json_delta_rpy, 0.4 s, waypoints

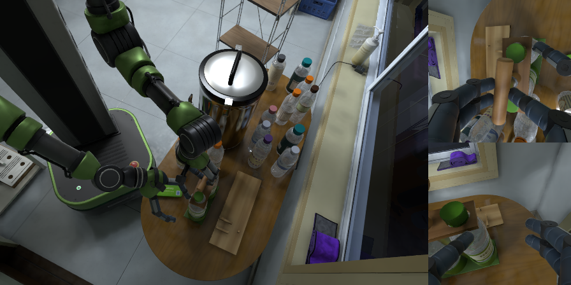R 531 223 649, 71 39 -59, 48 -88 0, 66, tips 0 -42 145, 12 41 147, -12 41 146. L 505 329 721, 35 24 -90, -75 -51 -43, 14, tips 0 19 144, 12 -13 146, -12 -13 147. Base. Camera 717 173 1435, -38 29 -88, 46 88 9

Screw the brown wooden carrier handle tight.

{"right": {"position": {"x": -0.1, "y": -0.1, "z": 0.3}, "grip": 0.53, "thumb": {"thumb_x": 0.0, "thumb_y": -0.1, "thumb_z": 0.0}, "middle": {"middle_x": 0.0, "middle_y": 0.3, "middle_z": 0.0}}, "left": {"position": {"x": -0.4, "y": 0.5, "z": -0.3}, "rotation": {"roll": -0.1, "pitch": 0.0, "yaw": -11.8}, "grip": 0.00, "thumb": {"thumb_x": 0.0, "thumb_y": -25.0, "thumb_z": -12.0}, "index": {"index_x": 0.0, "index_y": 22.0, "index_z": -10.0}, "middle": {"middle_x": 0.0, "middle_y": 22.0, "middle_z": -11.0}}}
